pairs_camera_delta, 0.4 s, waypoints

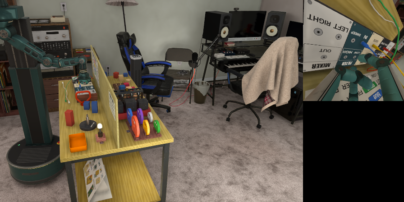R -573 -148 2168, -17 49 85, -19 -87 46, 32, tips 0 29 106, 19 11 153, -19 11 152. Base. Camera 1792, 3 -89 -45

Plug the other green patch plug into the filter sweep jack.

position x=-40 y=+35 z=-43 rotation rx=-24.9 ry=+1.3 rz=-5.3 grip=-1 thumb thumb_x=+0 thumb_y=+0 thumb_z=+0 index index_x=+0 index_y=+0 index_z=+0 middle middle_x=+1 middle_y=+0 middle_z=+0
